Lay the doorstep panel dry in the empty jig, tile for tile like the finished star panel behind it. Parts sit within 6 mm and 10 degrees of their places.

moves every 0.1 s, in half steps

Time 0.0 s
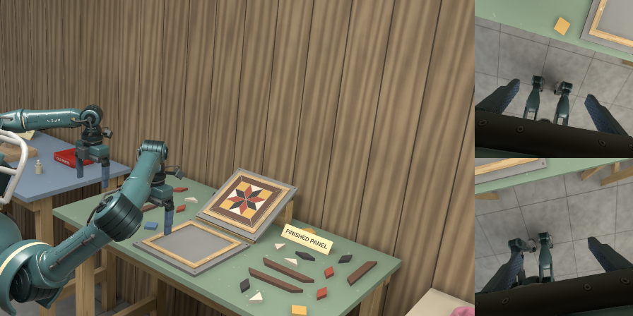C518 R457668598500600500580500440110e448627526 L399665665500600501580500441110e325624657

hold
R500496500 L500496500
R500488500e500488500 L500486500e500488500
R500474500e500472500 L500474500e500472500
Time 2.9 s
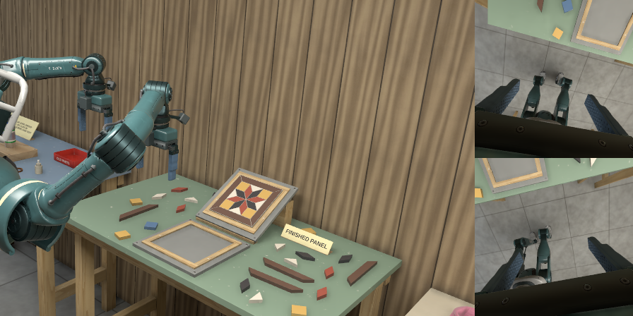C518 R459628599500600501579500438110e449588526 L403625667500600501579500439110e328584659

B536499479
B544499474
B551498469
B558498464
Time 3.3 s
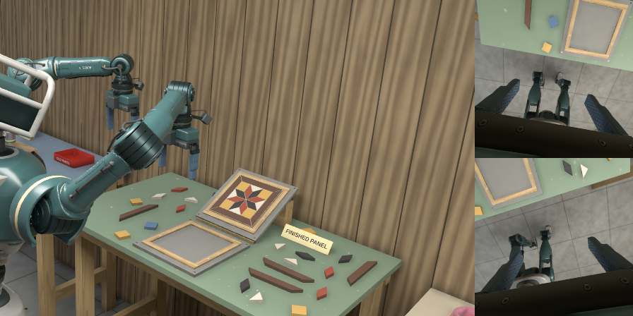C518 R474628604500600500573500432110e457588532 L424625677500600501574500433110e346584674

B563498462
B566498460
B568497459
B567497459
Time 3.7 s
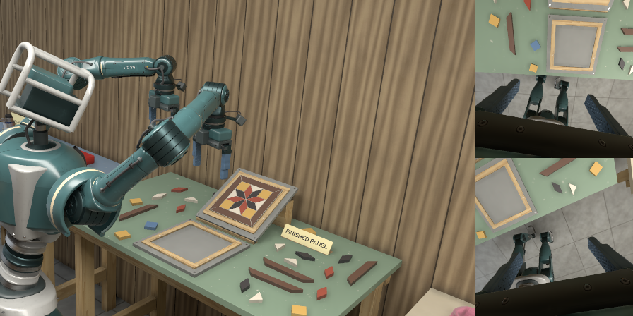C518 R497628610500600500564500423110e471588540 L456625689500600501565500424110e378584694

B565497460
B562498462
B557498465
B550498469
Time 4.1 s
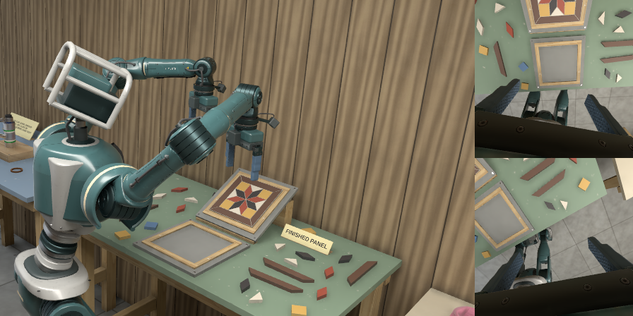C518 R518628613500600500555500417110e484588546 L486625696500600500556500417110e410584710

B543499474
B534500480
B524500486
B514500492
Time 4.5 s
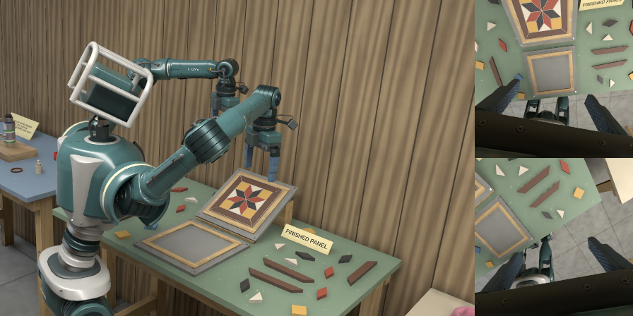C518 R529629614500600500551500414110e493588549 L501625698500600500552500414110e428584717

hold
hold
hold
hold
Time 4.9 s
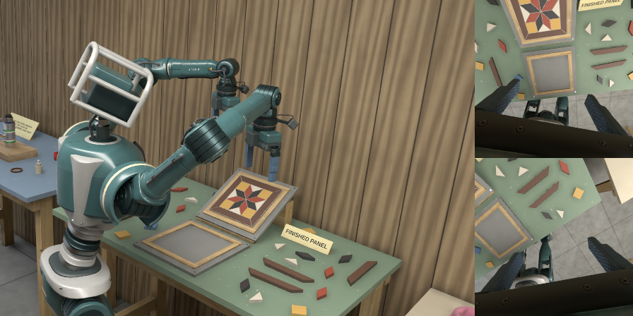C518 R528628613500600500551500414110e493588550 L501625698500600501552500414110e430584718

hold
hold
hold
hold
L500504503
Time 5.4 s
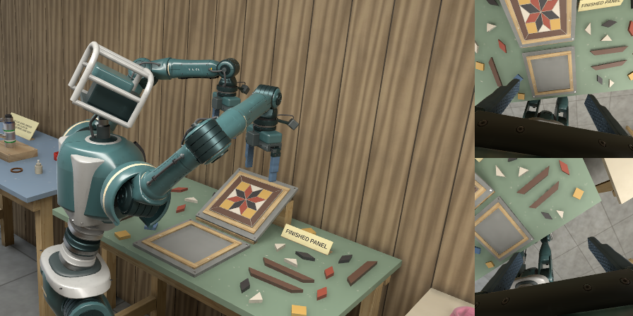C518 R529628613500600500551500414110e493588550 L501625698500600501552500414110e430584718

L500514513499496502500
L498530526496490502500e500522533
L495548542495486504500e499536553
L491566557494480505500e497550566
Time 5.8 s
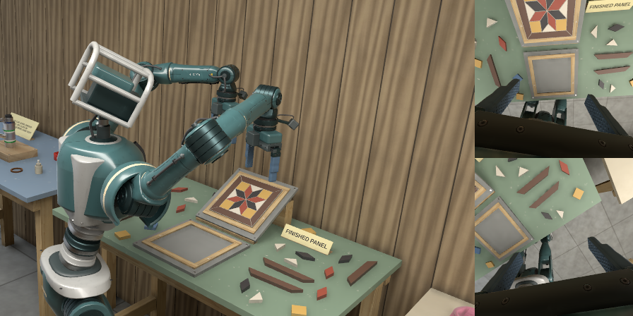C518 R529628613500600500551500414110e493588550 L501633705498600498558499419110e430588724

L487582566494476505500e489564575
L481596574494470505500e482578582
L473606578495466504500e471588586
L463616580495462504500e458596584
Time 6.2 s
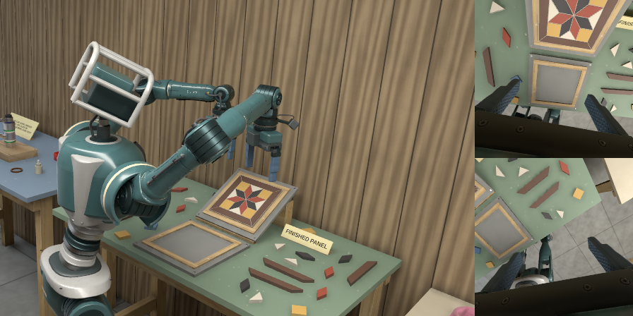C518 R529628613500600500551500414110e493588550 L496655721496600492576498435110e426605741

L455620581496460502500e445602577
L446620579499458502500e437600565
L438616573502456501500e425596553
L430608567504456501500e420588541
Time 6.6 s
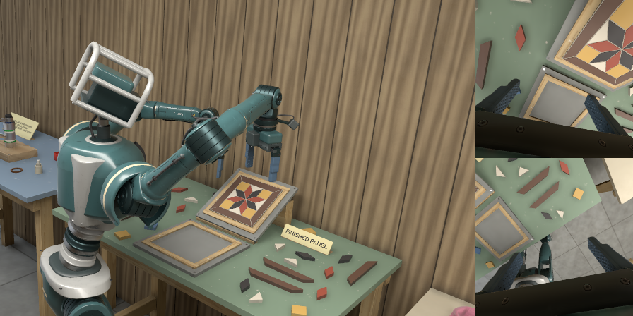C518 R529628613500600500551500414110e493588550 L484681738498600491593498462110e413626756

L426594562507456501500e415580530
L429580556508460499500e420562519
L433566547510466500500e429546510
Re499500502 L441552537509472502500e439536503
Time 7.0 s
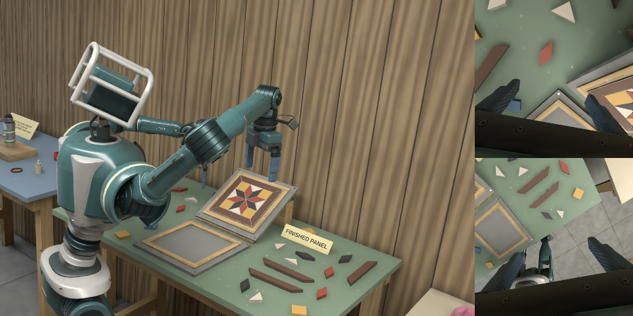C518 R529628613500600500551500414110e493588550 L469697749500600497599499490110e395640761

L452536529507478501500e452522500
L467524520504486501500e467512500
L484512511502494501500e486508499
L498504503502498501500
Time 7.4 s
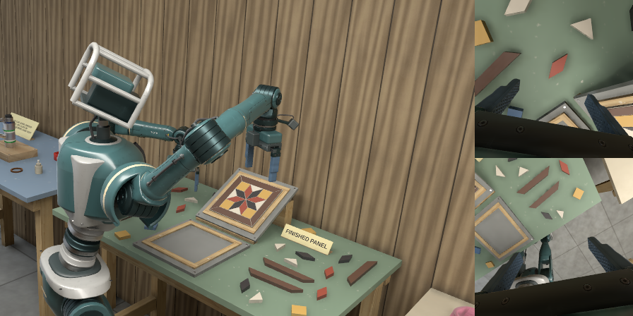C518 R529628613500600500551500414110e493588550 L463702753500600500600500499110e388644761

L500500500
L498500499500500500500
hold
L502500504500500500460
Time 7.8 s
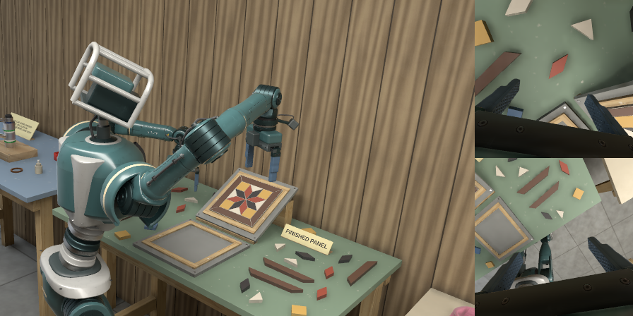C518 R529628613500600500551500414110e493588550 L463702753500600500600500499110e387644761

L505500514500502500460
L506510522500504500460
L504536524500502500460
L502558520502502501460
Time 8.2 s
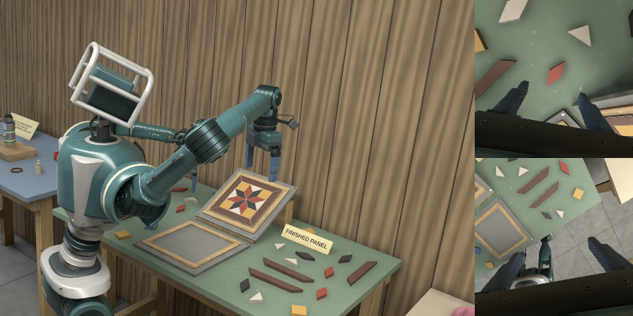C518 R529628613500600500551500414110e493588550 L464707757500600500600500498078e388645761

L501562511
L500552503
L500534500
L500520500
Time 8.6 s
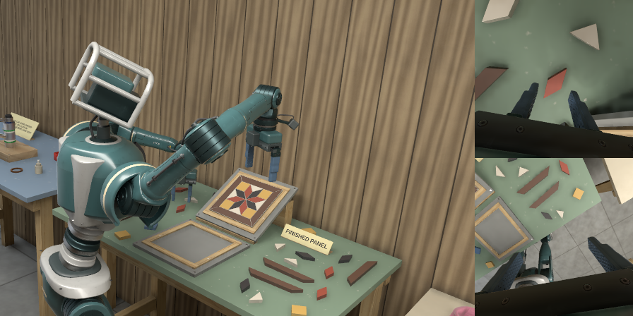C518 R529628613500600500551500414110e493588550 L464716758499600501600501497051e390648761

hold
hold
hold
L500520500500500500490
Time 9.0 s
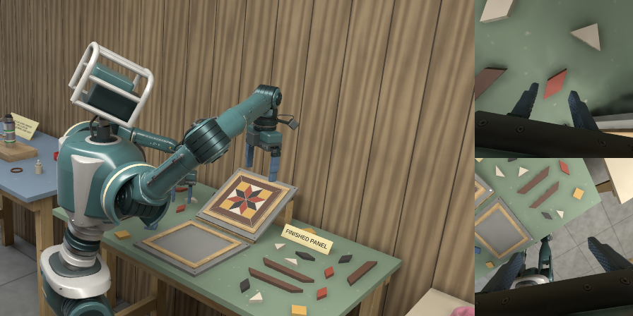C518 R529628613500600500551500414110e493588550 L464717758500600501600500497051e390649761

L502538501
L500536500
L502518501501500498485
hold
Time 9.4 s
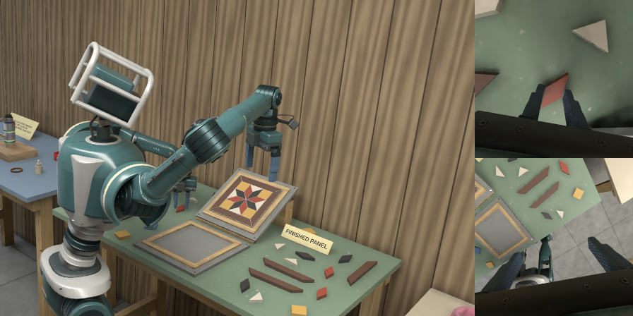C518 R529628613500600500551500414110e493588550 L464724758500600501600500497029e391651760

hold
hold
L500496500
L500484500
L502468494
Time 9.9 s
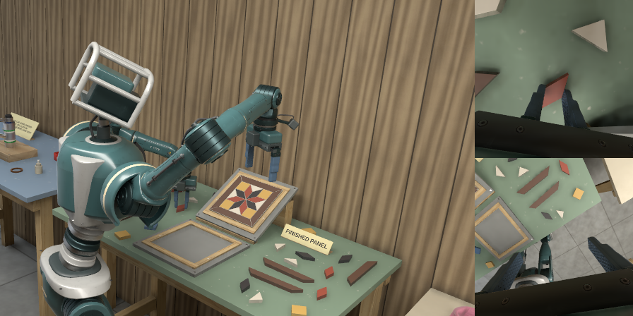C518 R529628613500600500551500414110e493588550 L464722758500600501600500497029e390651760

L509452469500498500500
L519446439500496500500
L528460412500494500500
L534482395500494500500e552496498
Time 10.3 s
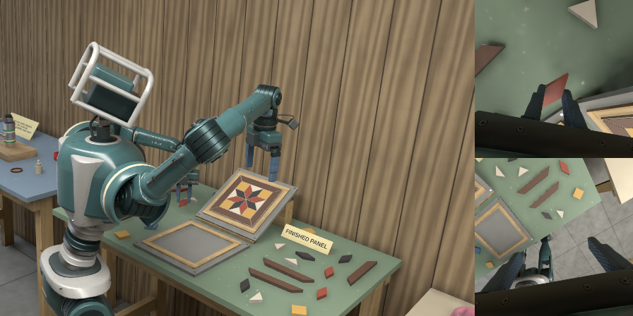C518 R529628613500600500551500414110e493588550 L468712747500600501600500500029e394649760

L534496387499494502500e569500493
L536500386497492500500e571504490
L534500387498492499500
L536500389500494500500
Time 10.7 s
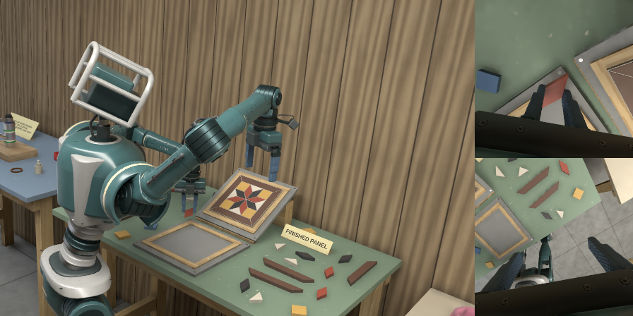C518 R529628613500600500551500414110e493588550 L475712722500600501600500505029e409649758

L536500389500494500500
L535502390498492499500
L529506404498494499500
L523510424500496500500
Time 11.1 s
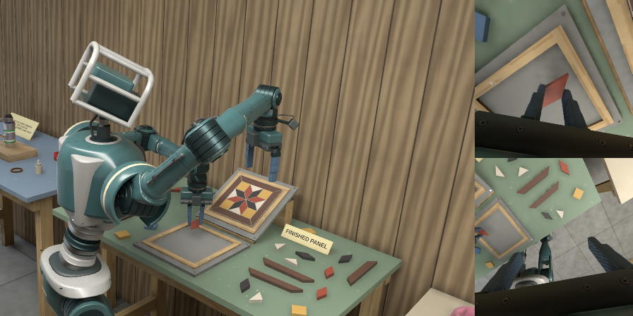C518 R529628613500600500551500414110e493588550 L482712699500600501600500510029e428652750

L514516455
L506520482500498500500
L501514498
L500504500498500499500
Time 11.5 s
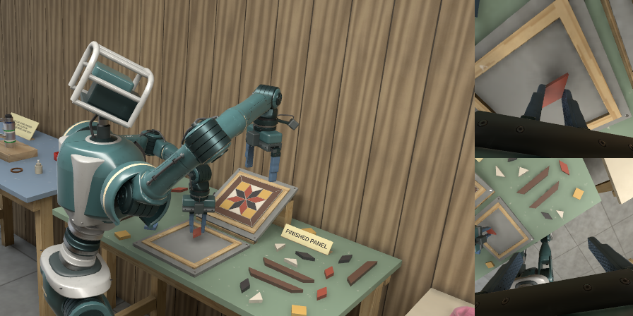C518 R529628613500600500551500414110e493588550 L484716693500600501599500511029e433655747

hold
L500500500
hold
L500504500
L500510497502498501500
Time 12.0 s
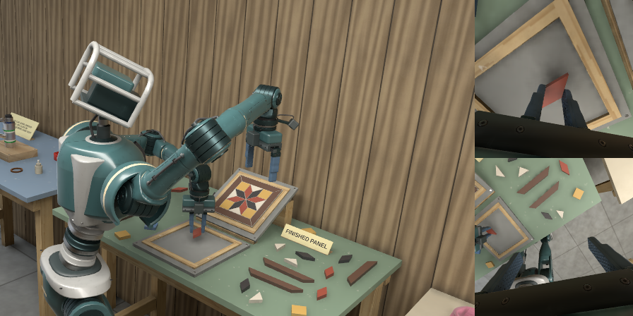C518 R529628613500600500551500414110e493588550 L484716693501600501599499511029e432655747

L500516497
L500518500
L500514500
L500510500500500500508
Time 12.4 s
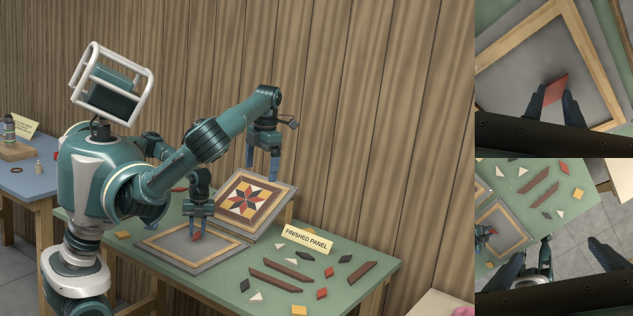C518 R529628613500600500551500414110e493588550 L484720693500600502599500512029e433657746

hold
hold
hold
L500498500
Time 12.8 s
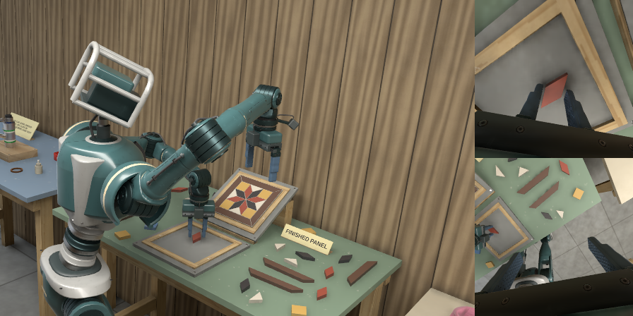C518 R529628613500600500551500414110e493588550 L484720693500600502599500512037e433657746

L499486502
L498468506500500500540
L491442521500502500540
L481426541503504500540
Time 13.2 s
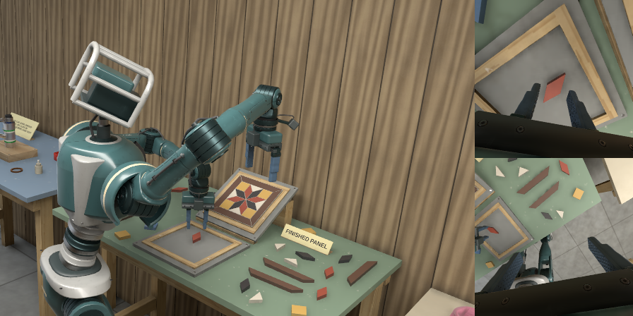C518 R529628613500600500551500414110e493588550 L483711696500600502599500511050e431653748

L466442570504506501540
L456466592504508501540
L450486606504508501540
L449496608504508501537
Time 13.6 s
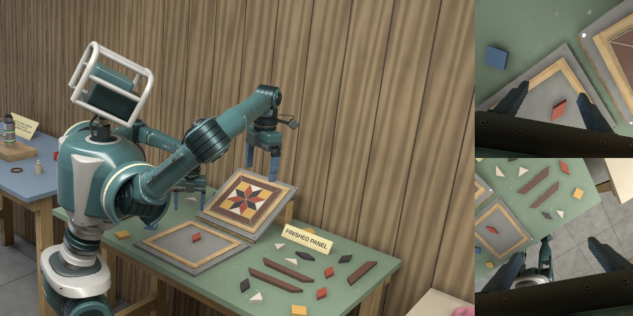C518 R529628613500600500551500414110e493588550 L473704716500600505600500505086e415648757

L455500607504508501500e409486523
L462500610506508502500e416486516
L479500615507508501500e431490510
L495500618507508501500e454496504
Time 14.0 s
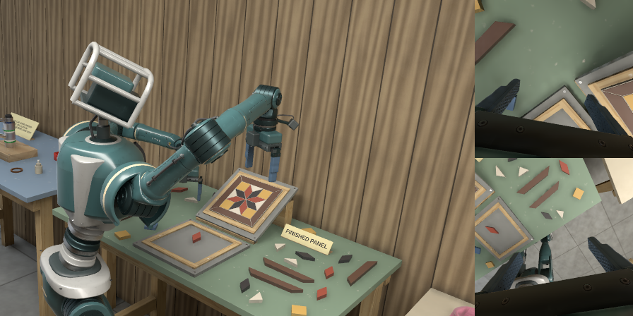C518 R529628613500600500551500414110e493588550 L467704740500600509600500499110e397645761

L513500617506508499500e482498501
L528500613506508499500e503496500
L539502609507508501500e524498498
L548500608507510501500e538498497
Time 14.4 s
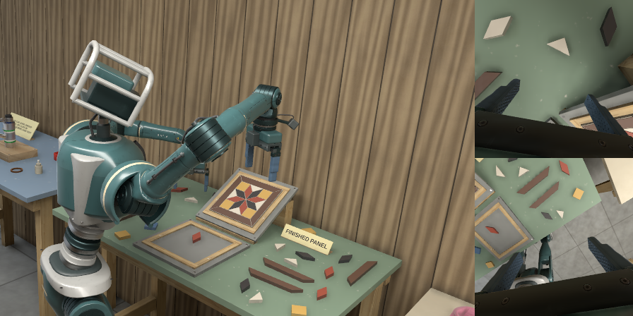C518 R529628613500600500551500414110e493587549 L473704765501599512600500493110e396645761

L550502608506510499500e549498495
L552502606506508499500e557500491
L550512605506508499500
L548526598506508499500
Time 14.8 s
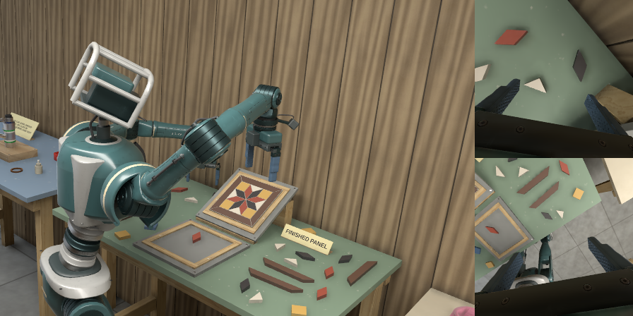C518 R529628613500600500551500414110e493588550 L483706788501599515599501487110e408645759

L539544574506506499500
L527554546506504499500
L513548523
L507532508
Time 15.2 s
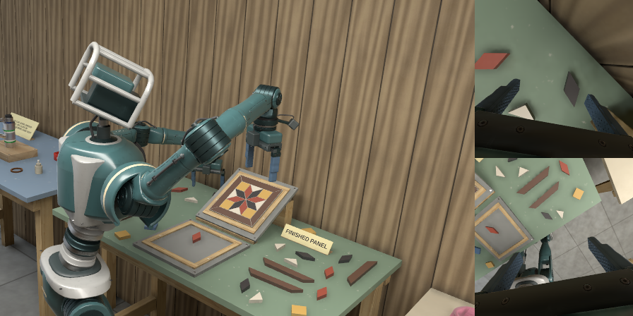C518 R529628613500600500551500414110e493588550 L488716797502598517599501485110e419650755

L504516501
hold
L501502498
hold
hold
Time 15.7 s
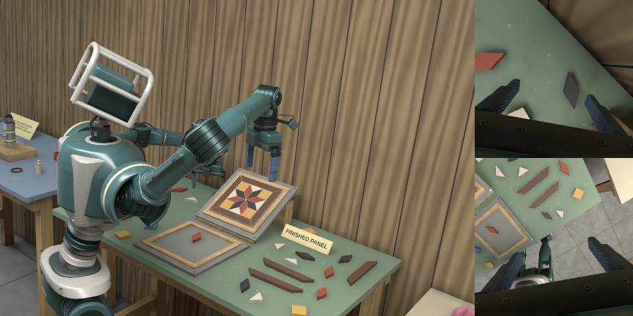C518 R529628613500600500551500414110e493588550 L488717797502598518599501484110e420651754

hold
L500520500
L500538500
L500534500
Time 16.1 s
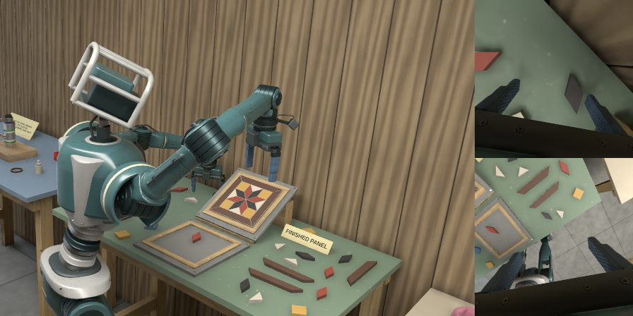C518 R529628613500600500551500414110e493588550 L488722797502598518599501484110e421653754

L500516500500502500460
L500506500500502500460
L500502500501500498460
L500500500500500500460
